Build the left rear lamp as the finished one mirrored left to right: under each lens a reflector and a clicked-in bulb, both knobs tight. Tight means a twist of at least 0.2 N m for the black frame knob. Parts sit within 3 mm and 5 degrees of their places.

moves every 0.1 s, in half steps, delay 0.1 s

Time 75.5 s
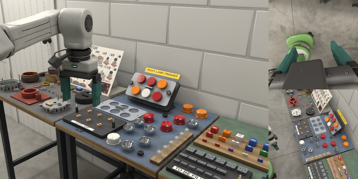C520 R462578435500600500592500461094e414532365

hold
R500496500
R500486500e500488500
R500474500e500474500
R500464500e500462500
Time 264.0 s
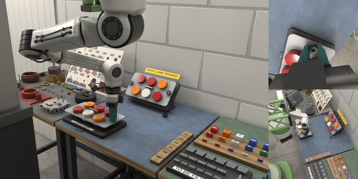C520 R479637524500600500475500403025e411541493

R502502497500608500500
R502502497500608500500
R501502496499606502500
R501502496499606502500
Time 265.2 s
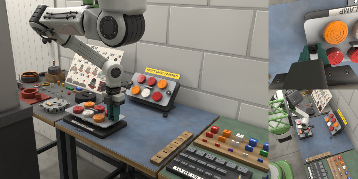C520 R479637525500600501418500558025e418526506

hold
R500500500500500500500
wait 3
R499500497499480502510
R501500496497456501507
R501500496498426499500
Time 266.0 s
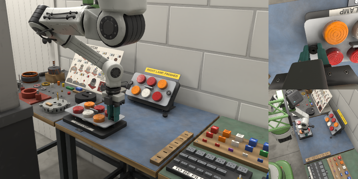C520 R479637525500600500413500550025e417527505

R501500496500402500500
R500500500500390500500
R500500500500388500500
R500500500500388500500
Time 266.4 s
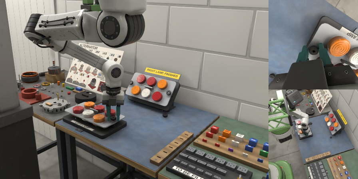C520 R479637524501600500402501480032e413537497

R500500500500388500500
R500500500499388502500
R500498500499388502500
R500500500500390500500
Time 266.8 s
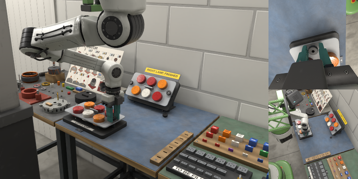C520 R479637524500600500449500414032e411548488

R501500498500390500500
R500500500500388500500
R500498500500388500500
R500498500500388500500
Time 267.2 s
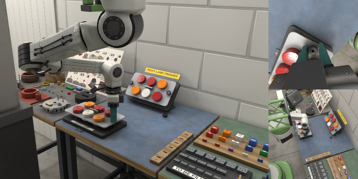C520 R479637524501600500528500404032e411560479

R500500500499388502500e520566456
R500500500499390502500
R500500500500390500500
R500500500500388500500
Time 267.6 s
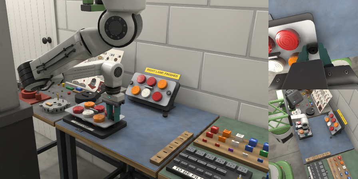C520 R479637524500600500590500455032e416574469

R500500500500388500500
R500500500499390502500
R500500500499390502500
R501500498500388500500e536542476
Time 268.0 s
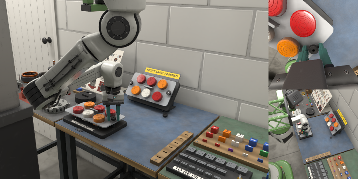C520 R479637524500600500593500536032e426587461

R500498500502388501500e514516490
R500498500499390502500e502502501
R502500501500390500489e499498502
R500500500500388500500e497498501
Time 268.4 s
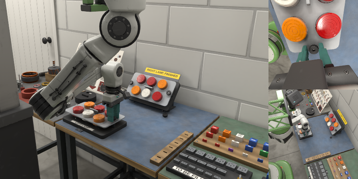C520 R479637524500600500537500593032e427589460

R500500500500402500500e492492504
R500500500500478500500e473470518
R499500497500558500500
R499500497500598500500
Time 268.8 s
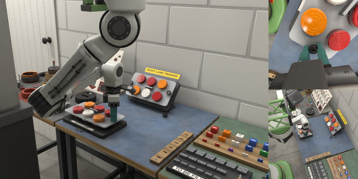C520 R479637524500600500499500600025e423584463

R499500497500608500495
R499500497500610500500e461434544
R499500497500608500500e470444538
R499500497500608500500
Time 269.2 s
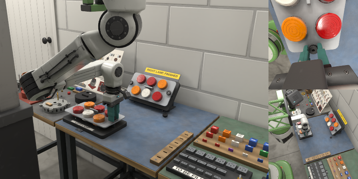C520 R479637524500600500569499572025e415571471

R499500497500608500500
R501500498499608502500
R501500498499608502500
R501500498500608500500
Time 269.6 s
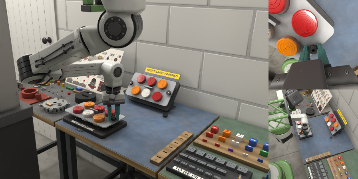C520 R479637524500600500600500502025e411560480

R501500498500608500500
R501500498500608500500
R501500498500606500500
R501500498500606500500
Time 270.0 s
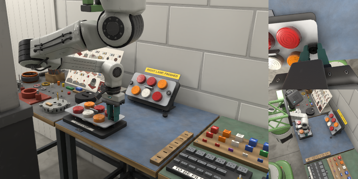C520 R479637524500600500572500430025e411548488

R501500498500606500500
R501500498500606500500e508448539
R501500498500606500500
R502500497500606500500
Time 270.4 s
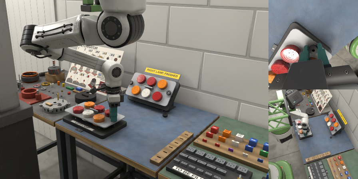C520 R479637524500600500502500400025e413537496

R502500497500606500500
R502500497500606500500
R502500497500606500500e521452538
R502500497500606500500e514466526
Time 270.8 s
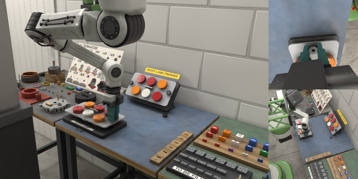C520 R479637525500600500430500428025e417528504

R501500496500606500500e505484511
R501500496498606499500e498498499
R501500496498608499500e496504495
R501500496500608500500e494504494
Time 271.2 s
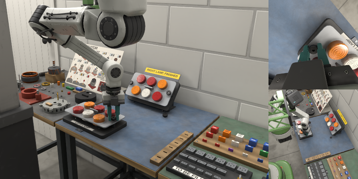C520 R479637525500600500400500498025e417526506

R501500496500606500500e498500499
R501500496497606501500e498502499
R501500496499598502500e502498504
R501500496500562500500
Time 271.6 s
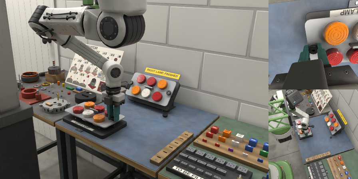C520 R479637525500600500428500570025e418526506

hold
hold
hold
R500500500500500500500
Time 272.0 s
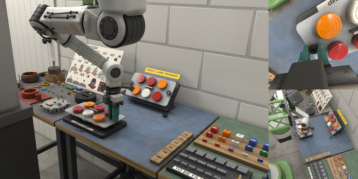C520 R479637525500600500443500582025e418525506

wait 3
R499500497500478500510
R499500497500454500507
R501500496498426499500
R501500496497404501500
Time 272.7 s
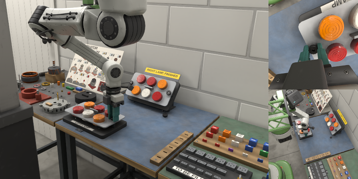C520 R479637525500600501426500567025e416529503

R501500496499390502500
R501500496500388500500
R501500496498388499500
R500500500500388500500
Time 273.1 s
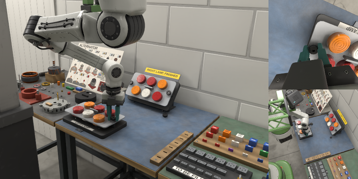C520 R479637524500600500400500494032e412538496

R499500502500390500500
R500500500500390500500
R500500500500390500500
R500498500500390500500e500558457
